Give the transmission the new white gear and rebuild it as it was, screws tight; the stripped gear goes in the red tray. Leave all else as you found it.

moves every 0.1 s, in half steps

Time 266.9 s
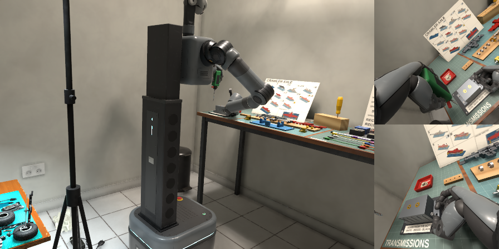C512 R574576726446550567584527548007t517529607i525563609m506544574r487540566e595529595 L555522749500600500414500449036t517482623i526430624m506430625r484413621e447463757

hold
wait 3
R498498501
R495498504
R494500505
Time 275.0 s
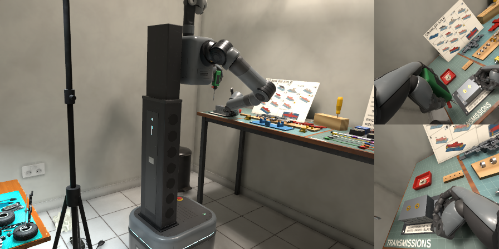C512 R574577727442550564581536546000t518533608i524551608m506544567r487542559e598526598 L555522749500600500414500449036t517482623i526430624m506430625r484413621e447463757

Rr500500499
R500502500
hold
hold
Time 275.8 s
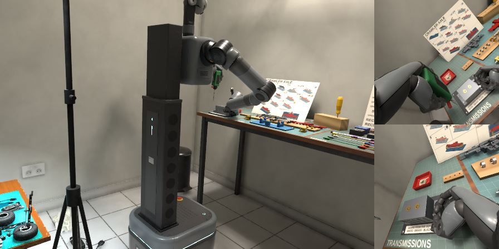C512 R574576727442550564581536546000t517533608i524551608m506544565r487542558e598525599 L555522749500600500414500449036t517482623i526430624m506430625r484413621e447463757

R503502500
hold
R503502498
hold
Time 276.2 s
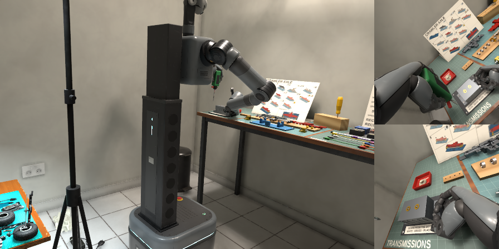C512 R575576727442550564581536546000t517533608i524551608m506544565r487542558e598525599 L555522749500600500414500449036t517482623i526430624m506430625r484413621e447463757

R503502498
R505502496
hold
hold
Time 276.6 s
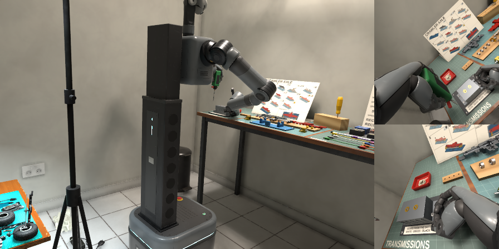C512 R575577727442550564581536546000t518536607i524549607m506544565r487542558e598525598 L555522749500600500414500449036t517482623i526430624m506430625r484413621e447463757

Rt500504499i500498500
Rt500503499i500499500
Ri500498500
R500498497t500503499e507490502
R502496496499500498500e508488501
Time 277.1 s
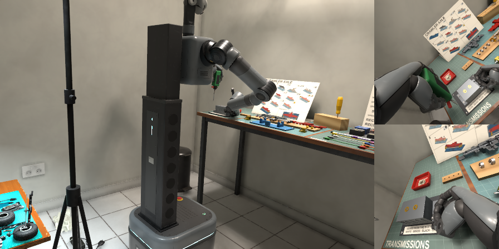C512 R575577726442550564581536546000t517537607i524549608m506544565r487542558e599524598 L555522749500600500414500449036t517482623i526430624m506430625r484413621e447463757

R500494497494500489500t501503499i500498499
Rt500502500i500499500
Rm500500501r500500501
Rm500500502r500500502
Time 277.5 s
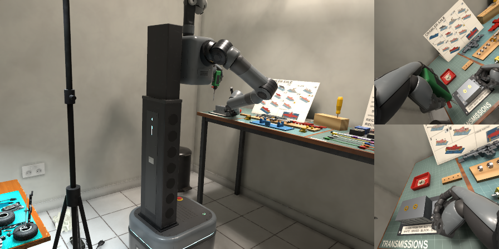C512 R575576726444555563583534545000t517537608i524549608m506544566r487542558e600523599 L555522749500600500414500449036t517482623i526430624m506430625r484413621e447463757

R500498500499500498500m500500502
R497496500494500489500t500499499i500503500m500500503r500499503
R493494501488498479500t500494501i501510501m500500505r500499505
R490494500486498473500t500491500i501514500m500500506r500499506
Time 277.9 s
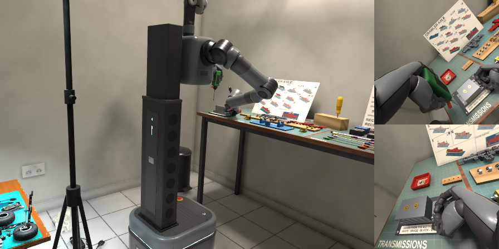C512 R575576726447559561585531544000t517537607i524551608m506544569r487541561e601521601 L555522749500600500414500449036t517482623i526430624m506430625r484413621e447463757

R493496501486498476500i501512500m500500505
R496496501490500485500m500500503
hold
hold
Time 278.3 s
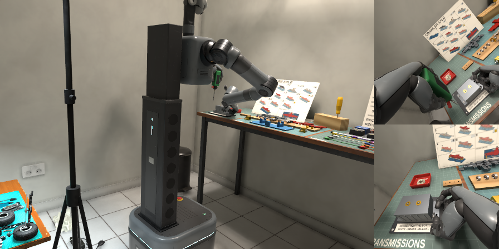C512 R574576726456571555588522542009t517529607i526565609m506544575r487541566e602520605 L555522750500600500414500449036t517482623i526430624m506430625r484413621e447463757

hold
hold
R498502501503500498500
R495506504506498495500
R495508504507498492500
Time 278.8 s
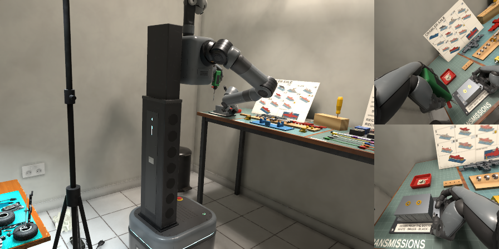C512 R574576726457571556588520542009t517529607i526565609m506544575r487541566e601521605 L555522750500600500414500449036t517482623i526430624m506430625r484413621e447463757

R495506504507500492500e493512501
R495506504507500492500
R497506502508500494500
R497504502505500496500
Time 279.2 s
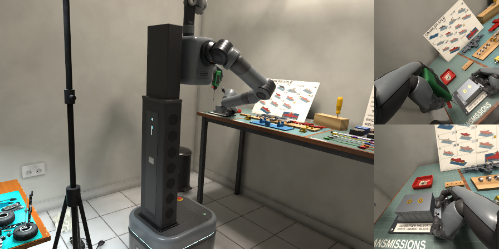C512 R574578728461570559589512544009t517529607i526565609m506544575r487541566e599524605 L555522750500600500414500449036t517482623i526430624m506430625r484413621e447463757

R497500500
hold
hold
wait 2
R502500499i500499501
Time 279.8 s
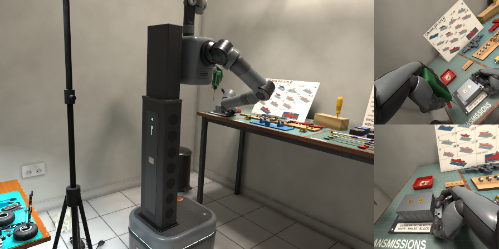C512 R573578728461570560589511544009t517528607i526565609m506544575r487541566e599525605 L555522749500600500414500449036t517482623i526430624m506430625r484413621e447463757

R503500500
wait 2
Ri500501500
hold
Rt501505500i500495500
hold
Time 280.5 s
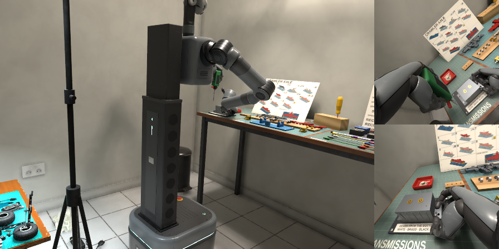C512 R574578728461570560589511544008t517529608i525563609m506544575r487541566e599525605 L555522749500600500414500449036t517482623i526430624m506430625r484413621e447463757

Rt501500500
Ri499495500
Ri500495500
Ri500495500
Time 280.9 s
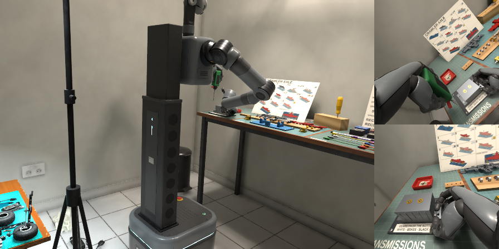C512 R574578728462570560589511544006t517528608i525557609m506544575r487541566e599524605 L555522749500600500414500449036t517482623i526430624m506430625r484413621e447463757

Ri500495500
Rt500502499i500499500
Rt500504498i500499498m500500499r500500499
Rt500505498i500498498m500500497r500500497
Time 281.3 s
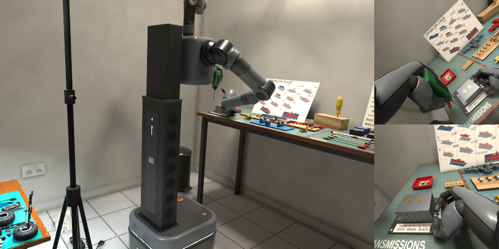C512 R574578727461570560589511544004t517529608i525554609m506544575r487541566e599525605 L555522749500600500414500449036t517482623i526430624m506430625r484413621e447463757

hold
Rm500500497r500500497
Rm500500497r500500497
hold
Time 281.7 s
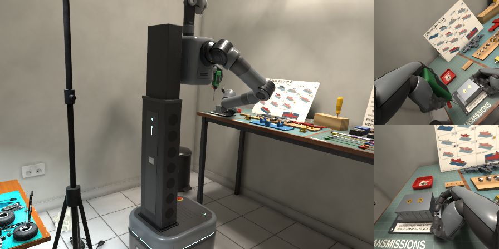C512 R574578727461570560589511544003t517530608i525555609m506544570r487541562e599525605 L555522749500600500414500449036t517482623i526430624m506430625r484413621e447463757

Rm500500497r500500497
hold
R501498502m500500497r500501498
hold
R501496502t501503499r500501499
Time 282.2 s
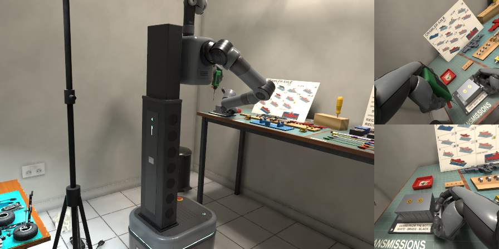C512 R574578727461570560589512544003t517530608i525554609m506544566r487541559e599524605 L555522749500600500414500449036t517482623i526430624m506430625r484413621e447463757

R503496500
R503496500
R504496499m500501499
R506496498
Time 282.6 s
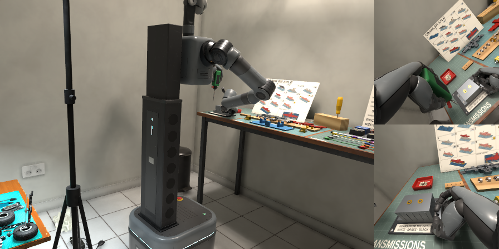C512 R574577727461570560589511544003t517530608i525554609m506545565r487542558e599524604 L555522749500600500414500449036t517482623i526430624m506430625r484413621e447463756

R506496498
R506496498
Rt501505498i500495498
Rt501504499i500496498m500499501
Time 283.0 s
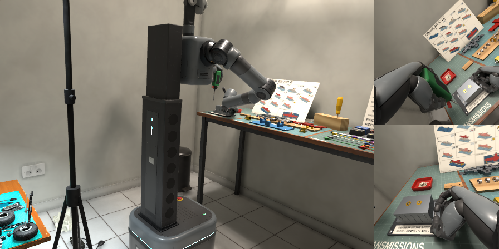C512 R575576727461570560589511544003t517530608i525554609m506545565r487542558e600524604 L555522750500600500414500449036t517482623i526430624m506430625r484413621e447463757

Rt501503499m500499502r500500501
Rr500500502
Rm500500502
R505498496r500499502
R510496490
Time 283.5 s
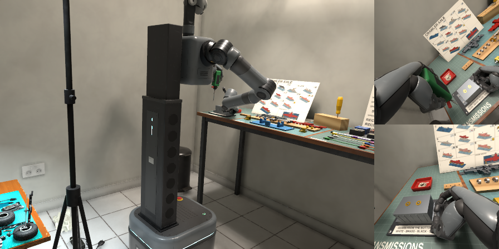C512 R576576727461570560589511544002t517530608i525554609m506544568r487541561e600523604 L555522750500600500414500449036t517482623i526430624m506430625r484413621e447463757

R512496483
R513496482
R513496482497500500500e510484487
R513496482497502500500e510482490
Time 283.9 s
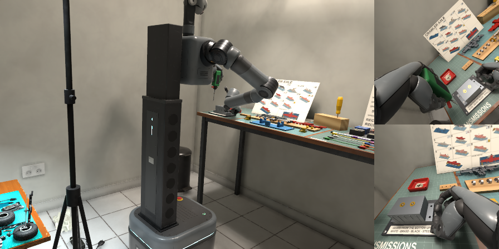C512 R578575723462571559589512544002t517530608i525554609m506544568r487541561e601521600 L555522749500600500414500449036t517482623i526430624m506430625r484413621e447463757

R516496485493506498500
R517496486485514497500
R516498488478520495500
R514500492475524494500
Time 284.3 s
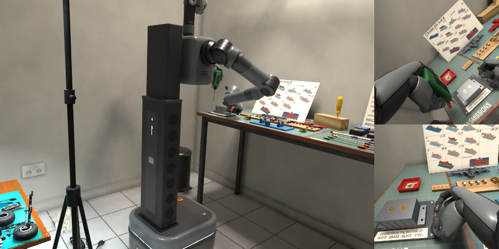C512 R582575720470578554594514532002t517530608i525554609m506544568r487541561e603518601 L555522749500600500414500449036t517482623i526430624m506430625r484413621e447463757

R511500494472524494500
R512500496472524494500
R512500496472526494500t501504499i500495497e498496552
R513500497472526494500t501503499r500501499e497496557
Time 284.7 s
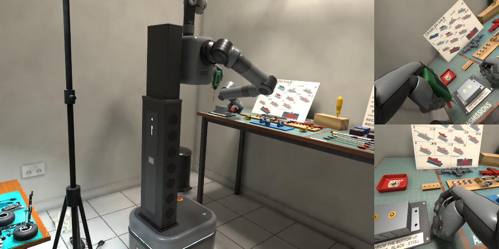C512 R586576718482589542598514510002t517530608i525554609m506544568r487541561e603518611 L555522749500600500414500449036t517482623i526430624m506430625r484413621e447463757

R513500497472524494500m500500499e493498555
R512502496472524494500e488502556
R512500496472526494500i500496498
R513500497472526494500m500500501
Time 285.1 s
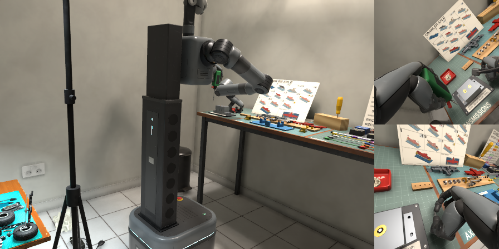C512 R589576717492596525599511489002t517530608i525554609m506544567r487542560e601518622 L555522749500600500414500449036t517482623i526430624m506430625r484413621e447463757

R513502497472524494500r500499501
R513502497472524494500
R513504497472524494500
R513508497474522493500
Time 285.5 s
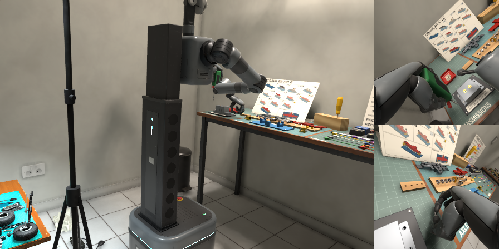C512 R592577716499600506595503470002t517530608i525554609m506544568r487541561e596519633 L555522749500600500414500449036t517482623i526430624m506430625r484413621e447463757

R509512498481518495500
R504518499
R502516499
hold
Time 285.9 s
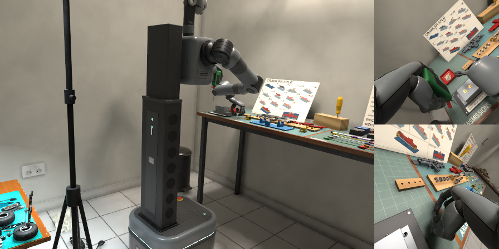C512 R593580715501600500594499465002t517530608i525554609m506544568r487541561e593520638 L555522750500600500414500449036t517482623i526430624m506430625r484413621e447463757

hold
hold
hold
R498502501
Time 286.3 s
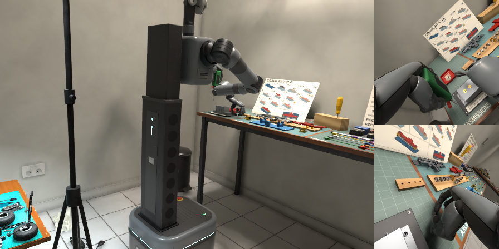C512 R593580715501600500594499465002t517530608i525554609m506544568r487541561e593520638 L555522750500600500414500449036t517482623i526430624m506430625r484413621e447463757

R498506501
R500506500
R500506500
R500506500
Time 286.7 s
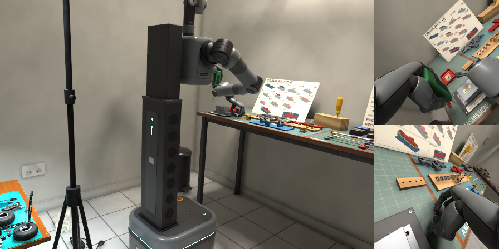C512 R593582715501600500594499465002t517530608i525554609m506544568r487541561e592520638 L555522749500600500414500449036t517482623i526430624m506430625r484413621e447463757

R500506500
hold
hold
hold
Rt501501500i500498499
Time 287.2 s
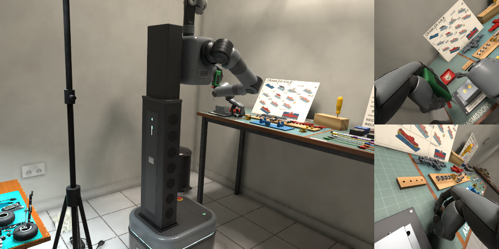C512 R593582716501600500594499465002t517530608i525554609m506544568r487541561e592520638 L555522749500600500414500449036t517482623i526430624m506430625r484413621e447463757

Rt500499500i500499500
Ri500501500
R499500498t500498500i500502500
Rt500498500i500503500
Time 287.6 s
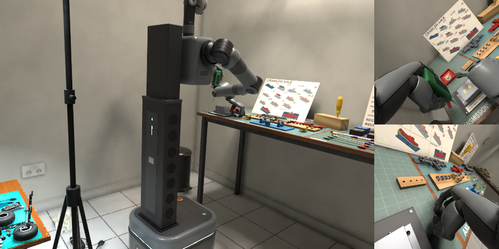C512 R593582715501600500594499465005t517528608i525555610m506544568r487541561e592520638 L555522749500600500414500449036t517482623i526430624m506430625r484413621e447463757

Rt500495500i501509500m500500502r500500502
Rt500498500m500500504r500499504
Rt500501500m500500505
Rt500504500m500500504r500500503
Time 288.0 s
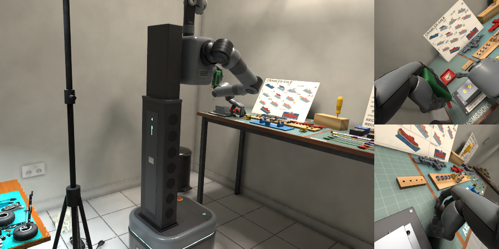C512 R593582715501600500594499465011t517527608i525564610m506544573r487540565e592520638 L555522749500600500414500449036t517482623i526430624m506430625r484413621e447463757

Rt500503500
hold
Ri500500499m500500501r500500501
hold
R500496500e502492503
R500488500
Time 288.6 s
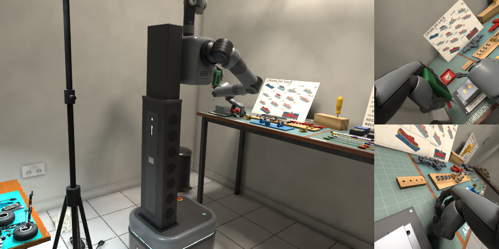C512 R593582715501600500594499465008t517529608i525564609m506544575r487540567e592520638 L555522749500600500414500449036t517482623i526430624m506430625r484413621e447463757

R500484500
R500482500
R500484500499488498500
R498490501495468497500
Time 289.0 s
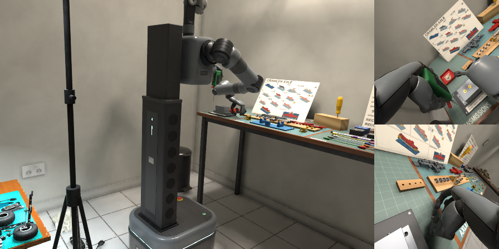C512 R593579716501600500595499468008t517529608i525564609m506544575r487540567e594518638 L555522749500600500414500449036t517482623i526430624m506430625r484413621e447463757

R498494501493454495500
R498494501493450495500e529472482
R501492502496450495500
R501494502495450497500
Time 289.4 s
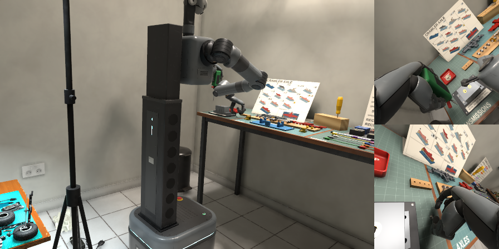C512 R593578716506600496600495503008t517529608i525564609m506544575r487540567e599513635 L555522749500600500414500449036t517482623i526430624m506430625r484413621e447463757

R498494501493450495500
R498494501493450495500e525468480
R498494501496450495500
R500494503496450495500
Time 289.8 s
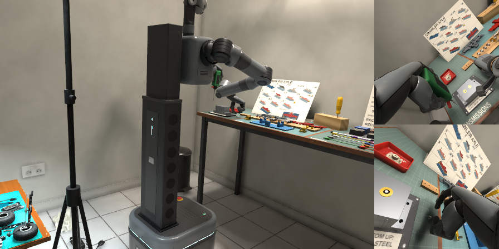C512 R593576717511599494591492540008t517529608i525564609m506544575r487540567e604507630 L555522750500600500414500449036t517482623i526430624m506430625r484413621e447463757

R498494501493450495500
R500492500493450495500e521466478
R500494500495450497500e520466477
R500494503495450497500
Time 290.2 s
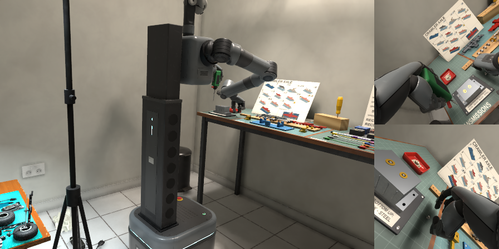C512 R593575717517598495570492571008t517529608i525564609m506544575r487540567e608500625 L555522749500600500414500449036t517482623i526430624m506430625r484413621e447463757

R500494500495450497500
R500494500495450497500e515466478
R500494500496462495500
R500496500499482498500
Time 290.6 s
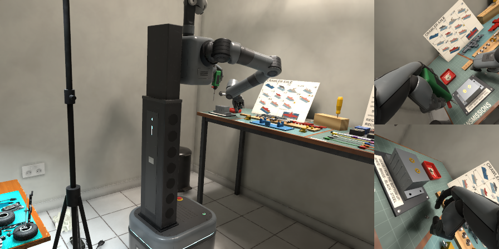C512 R593574717521598497544493590008t517529608i525564609m506544575r487540567e611494621 L555522749500600500414500449036t517482623i526430624m506430625r484413621e447463757

hold
hold
R499510498500500500500
R499522498500498500500
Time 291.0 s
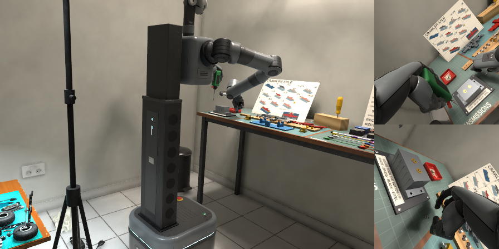C512 R593574717522598498540493591008t517529608i525564609m506544575r487540567e611494620 L555522749500600500414500449036t517482623i526430624m506430625r484413621e447463757

R498528497501496502500
R496526498501496502500
R499522498
R500516500502498499500
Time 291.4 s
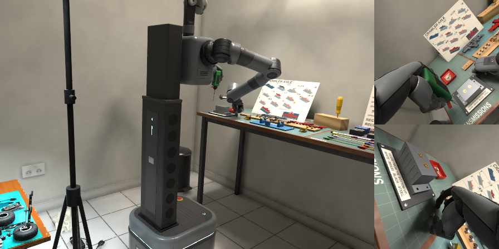C512 R593580717521598498538493592008t517529608i525564609m506544575r487540567e610498620 L555522749500600500414500449036t517482623i526430624m506430625r484413621e447463757

R500514500
R500512500
R500506500
hold
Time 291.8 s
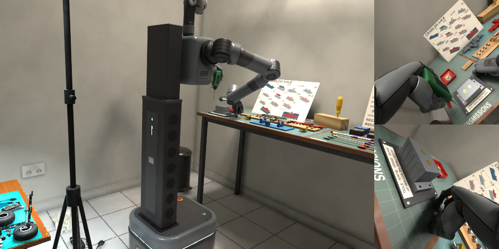C512 R593582717522598499537493593008t517529607i525564609m506544575r487540567e610499620 L555522749500600500414500449036t517482623i526430624m506430625r484413621e447463757

R500502500
hold
Rt500502500i500498500
Rt500504500i499495500
hold
Ri499495500
Rt500502500i499495500
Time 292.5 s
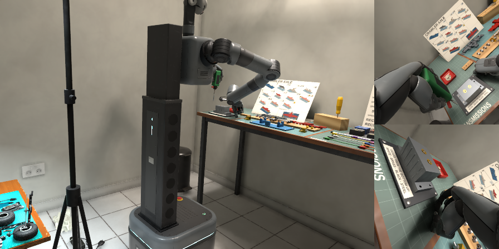C512 R593582717522598499537493593003t517532607i525559609m506544575r487540567e610499620 L555522749500600500414500449036t517482623i526430624m506430625r484413621e447463757

Ri499495500
Rt500503500i499495500
Rt500500501i500500501
Rt501501499i500499499m500500499r500500499
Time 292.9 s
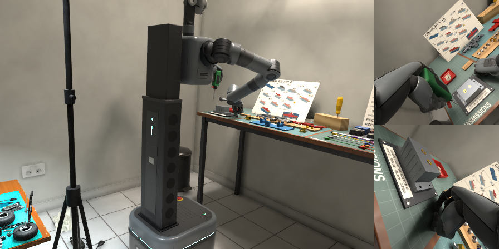C512 R593582717522598499537493593000t517534608i525554609m506544575r487540567e610499620 L555522749500600500414500449036t517482623i526430624m506430625r484413621e447463757

Rt501503498i500498498m500500497r500500497
hold
Rt501503499i500496499m500500497r500500497
Rt501502500i500498500m500500497r500500497
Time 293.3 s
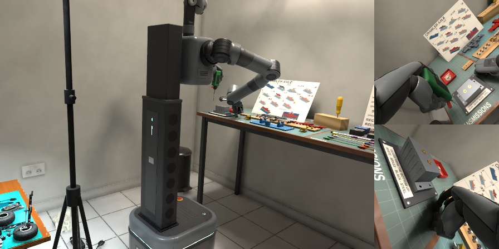C512 R593583717522598499537493593000t517535606i525553608m506544572r487540563e610500620 L555522749500600500414500449036t517482623i526430624m506430625r484413621e447463757

Rm500500497
Rm500500497r500501498
Ri500497499
R500494500t501504499m500500498r500501498
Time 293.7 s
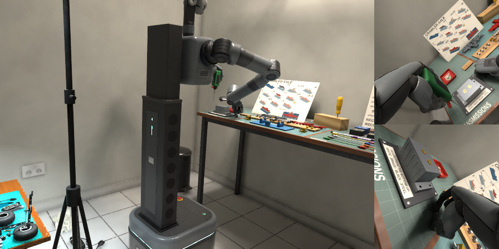C512 R593582717522598499537493593000t517535607i525553609m506544568r487541561e610499620 L555522749500600500414500449036t517482623i526430624m506430625r484413621e447463757

R499486498i500496498m500500498e502486503
R500480500i500497498
R502480499t500502499
R500482497m500500501r500500501
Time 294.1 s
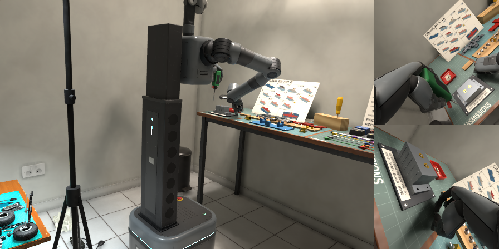C512 R593579717522598499537493593000t517535607i525553609m506544566r487542559e611497620 L555522750500600500414500449036t517482623i526430624m506430625r484413621e447463757

R500482500m500500502
R500488500i500498499
R500494500
hold
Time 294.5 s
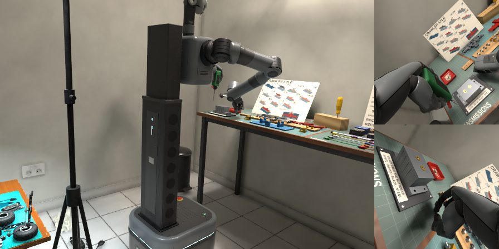C512 R593577717522598499537493593000t517535607i525553609m506544568r487542560e611495620 L555522749500600500414500449036t517482623i526430624m506430625r484413621e447463757

hold
R499480498
R499456498
R497432500500500503500e511454491
